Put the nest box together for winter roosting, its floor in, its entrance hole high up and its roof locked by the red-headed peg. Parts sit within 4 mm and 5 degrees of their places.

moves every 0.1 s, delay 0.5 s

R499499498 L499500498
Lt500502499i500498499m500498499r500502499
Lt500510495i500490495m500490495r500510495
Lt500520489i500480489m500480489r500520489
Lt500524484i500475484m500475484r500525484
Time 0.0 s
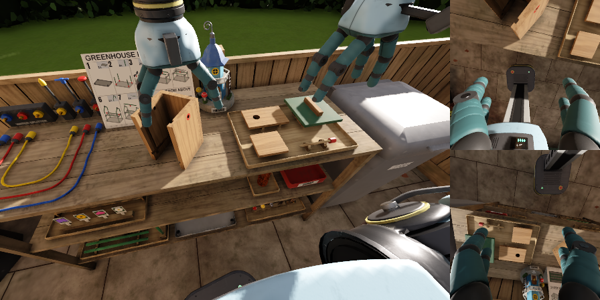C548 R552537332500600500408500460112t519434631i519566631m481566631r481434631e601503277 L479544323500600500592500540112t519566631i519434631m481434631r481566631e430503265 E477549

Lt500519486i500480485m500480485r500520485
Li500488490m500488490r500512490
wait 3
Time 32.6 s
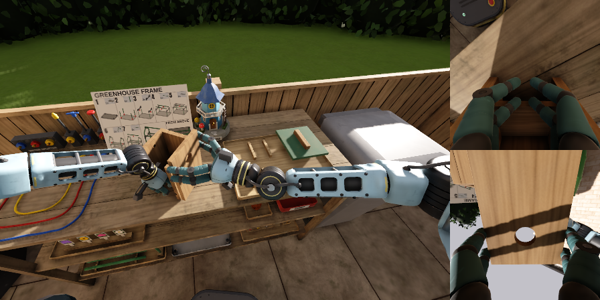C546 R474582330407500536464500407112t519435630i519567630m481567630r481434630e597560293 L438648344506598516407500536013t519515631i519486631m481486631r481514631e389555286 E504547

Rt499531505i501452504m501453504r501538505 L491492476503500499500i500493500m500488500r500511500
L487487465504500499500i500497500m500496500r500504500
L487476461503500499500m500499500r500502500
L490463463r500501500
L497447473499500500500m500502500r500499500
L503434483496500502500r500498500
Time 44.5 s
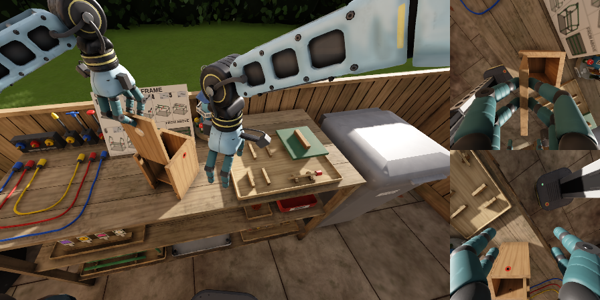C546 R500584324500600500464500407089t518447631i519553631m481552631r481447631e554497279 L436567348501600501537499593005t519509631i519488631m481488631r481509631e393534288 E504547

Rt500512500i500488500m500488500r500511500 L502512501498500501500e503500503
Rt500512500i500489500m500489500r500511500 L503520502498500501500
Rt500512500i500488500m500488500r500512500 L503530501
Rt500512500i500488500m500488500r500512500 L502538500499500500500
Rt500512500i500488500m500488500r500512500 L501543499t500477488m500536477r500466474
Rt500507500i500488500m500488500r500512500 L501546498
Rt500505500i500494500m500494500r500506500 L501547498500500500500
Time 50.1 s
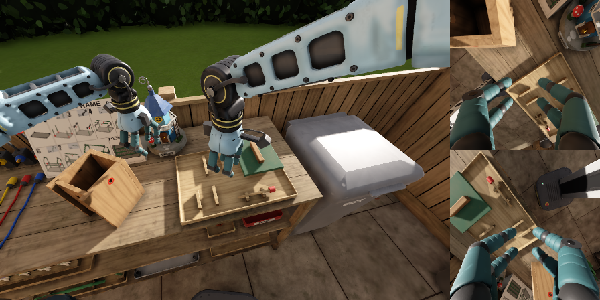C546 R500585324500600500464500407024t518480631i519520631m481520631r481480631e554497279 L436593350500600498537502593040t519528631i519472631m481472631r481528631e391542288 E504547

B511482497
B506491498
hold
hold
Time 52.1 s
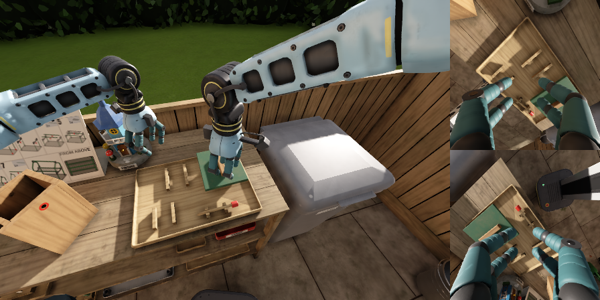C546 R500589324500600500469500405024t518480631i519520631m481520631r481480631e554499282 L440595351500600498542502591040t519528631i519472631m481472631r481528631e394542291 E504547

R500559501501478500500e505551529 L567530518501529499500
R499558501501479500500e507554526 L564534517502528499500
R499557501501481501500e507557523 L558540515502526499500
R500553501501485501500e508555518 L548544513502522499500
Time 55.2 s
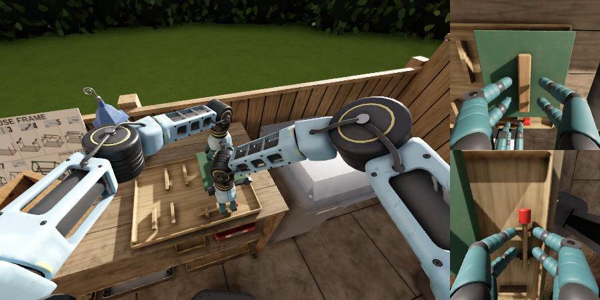C546 R498644326500600500530500405024t518479631i519520631m481520631r481480631e554541303 L493631368500600500595500530040t519528631i519472631m481472631r481528631e446560310 E504547

R500506499 L500506498
hold
hold
hold
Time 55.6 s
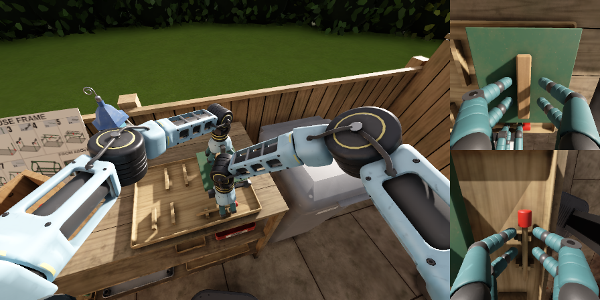C546 R498649326500600500530500405024t518479631i519520631m481520631r481480631e555546304 L493636368500600500595500530040t519528631i519472631m481472631r481528631e447562309 E504547

hold
Rt500504500i500495500m500495500r500506500 Lt500488500i500512500m500512500r500488500
hold
Rt500504500i500495500 Lt500488500i500513500m500512500r500488500
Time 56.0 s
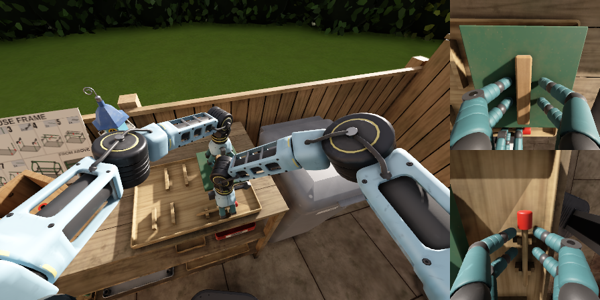C546 R498651326500600500530500405024t518479631i519520631m481520631r481480631e555549304 L493638368500600500595500530040t519528631i519472631m481472631r481528631e448563309 E504547

Rt500504500i500495500m500495500r500506500 Lt500497500i500506500m500506500r500494500
Rt500504500i500495500m500495500r500506500 Lt500495497i500510495m500510496r500492496
Rt500504500i500495500r500506500 Lt500485493i500524488m500523489r500479489
Rt500504500i500495500m500495500r500501500 Lt500477488i500534479m500534480r500467480
Rt500504500i500499499m500501500
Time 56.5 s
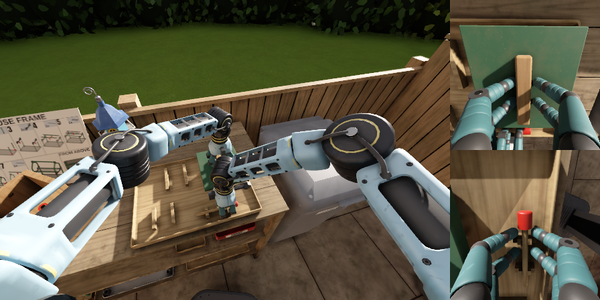C546 R498651326500600500530500405017t518483631i519516631m481516631r481484631e555549304 L493638368500600500595500530021t519518631i519480632m481480631r481519631e448563309 E504547

Rt500500501i500498499m500499500r500503499 Lm500532481
Rt500502499i500493497m500494498r500509497 Lt500479489
Rt500505497i500488495m500488495r500514494
Rt500508496i500485494m500486494r500516493
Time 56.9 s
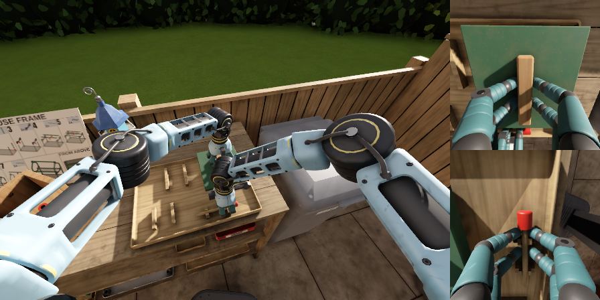C546 R498651326500600500530500405008t518487631i519512632m481512631r481488632e555549304 L493638368500600500595500530016t519516630i519484631m481484631r481516630e448563309 E504547

R500498498 L500496498
R500494498 L500493498
R500485496 L499484498
R501472492i500487494 L498472497
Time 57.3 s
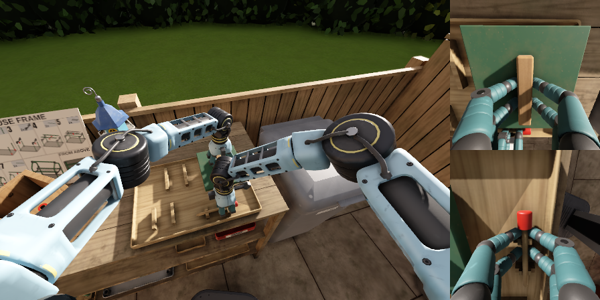C546 R498651326500600500530500405006t518488631i519511631m481511631r481489632e555549304 L493638368500600500595500530015t519516630i519484630m481484630r481516630e448563309 E504547

R501461482500504500500i500488495 L490462497
R501454467500511500500 L478454497
R501448459500522500500 L463453496
R501442458500533500500 L449455496500501500500
R502435467499542500500 L441458494500504500500
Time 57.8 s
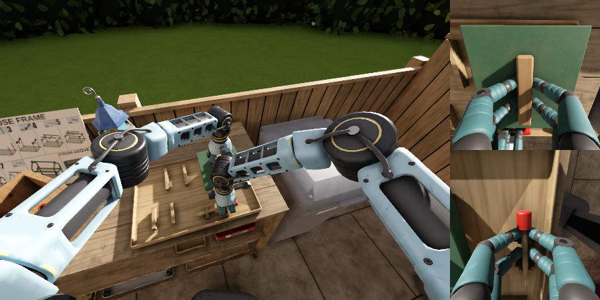C546 R498649326500600500530500405005t518489630i519510631m481510631r481490631e555548304 L493637368500600500595500530015t519515630i519484630m481484630r481516630e448563309 E504547

R503427479499547500500 L439457491499510501500
R504423489499548500500 L443453486499520501500
R504422495499548500500 L449448480499532501500
R504430497499542500500e512463478 L454445475499541500500
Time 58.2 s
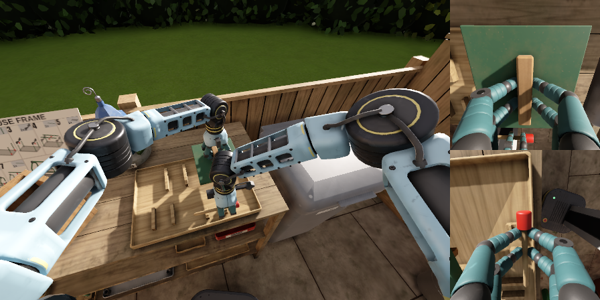C546 R498636318500600501520501402005t518489630i519510631m481510631r481490631e559536303 L488624368500600500595500530015t519515630i519484630m481484630r481516630e438556310 E504547

R503445497499533500500 L456443472500547500500
R502463497499522500500 L457443471500549500500
L459444472499549501500
R501491499499506500500 L464450476499543501500
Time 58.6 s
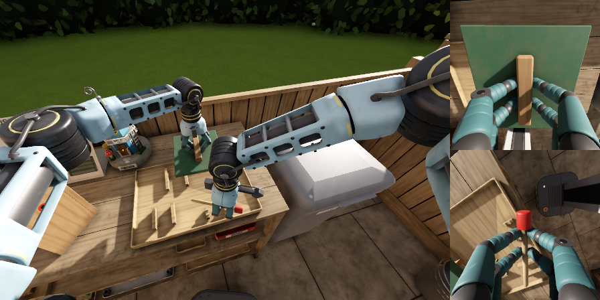C546 R500614311499600501473501404005t518489630i519510631m481510631r481490631e565521297 L470611366500600500598500521015t519515630i519484630m481484630r481516630e420549307 E504547

L473461481499534501500
L483474487499523501500
L492485492
L497492496
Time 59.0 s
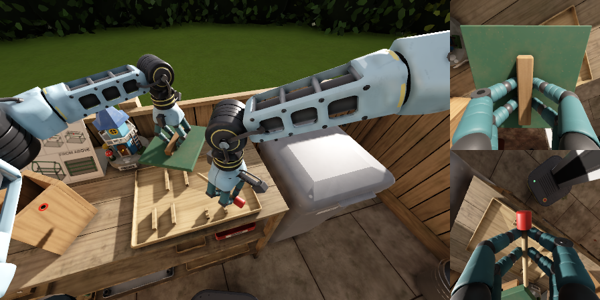C546 R500596310500600501438500421005t518489630i519510631m481510631r481490631e569510291 L455594358500600501597500474015t519515630i519484630m481484630r481516630e405543300 E504547

hold
hold
hold
hold
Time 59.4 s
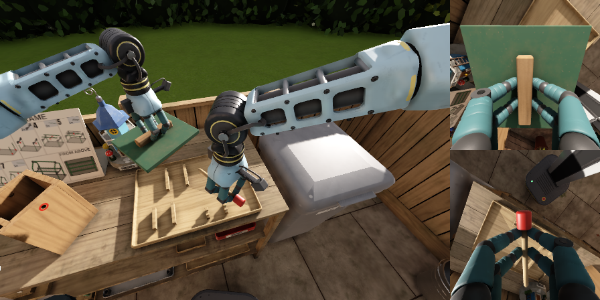C546 R500594310500600500434500425005t518489630i519510631m481510631r481490631e569510291 L446581352500600501578500438015t519515630i519484630m481484630r481516630e397539293 E504547

hold
L502498498
R502500499
hold
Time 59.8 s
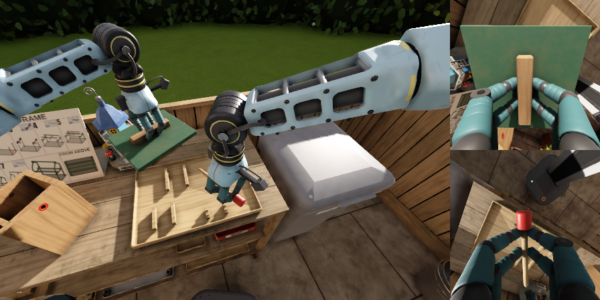C546 R500594310500600500434500425005t518489630i519510631m481510631r481490631e569510291 L444580351500600500575500434015t519515629i519484630m481484630r481516630e397539293 E504547

hold
R502499498 Lt500480490m500532480
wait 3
B500503503
B499511512
B497522524
L496499498 B496533537
B495542547
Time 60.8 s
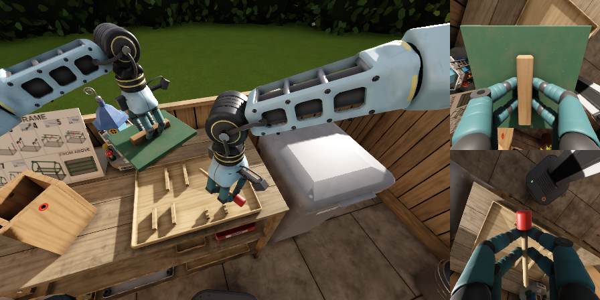C546 R501594310500600500434500425005t518489630i519510631m481510631r481490631e569510291 L445580351500600500575500434015t519516630i519484630m481484630r481516630e397539293 E504547

B493549555
B492553560
B492555562
B492554561
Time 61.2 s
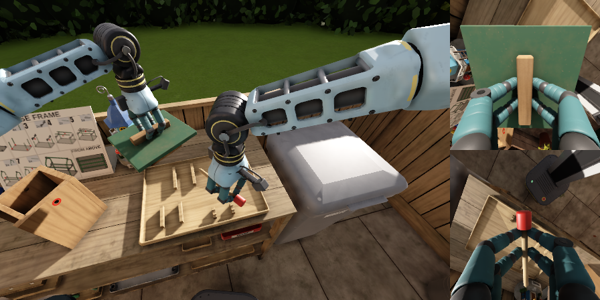C546 R500594310499600500434499425005t518489630i519510631m481510631r481490631e569509289 L444579351499600500575501434015t519516630i519484630m481484630r481516630e397539294 E504547

B492550558
B493544551
B495536541
B497527530
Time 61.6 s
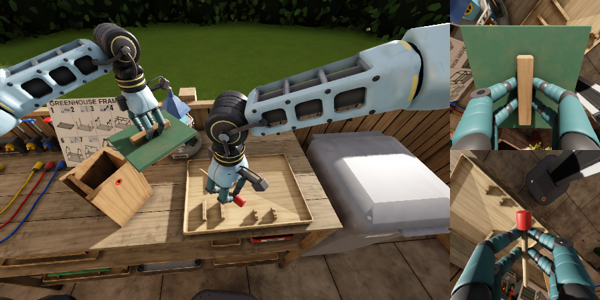C546 R501594310500600500434500425005t518489630i519510631m481510631r481490631e574509288 L445580350500600500575500434015t519516630i519484630m481484630r481516630e402539294 E504547

B498515518
hold
hold
hold
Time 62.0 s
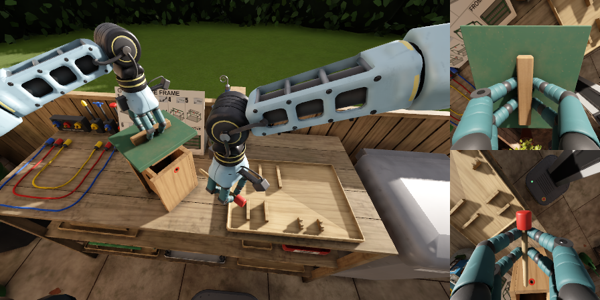C546 R501593310500600500434500425005t518489630i519510631m481510631r481490631e574509289 L445580351500600500575500434015t519516630i519484630m481484630r481516630e402539294 E504547

hold
hold
hold
hold
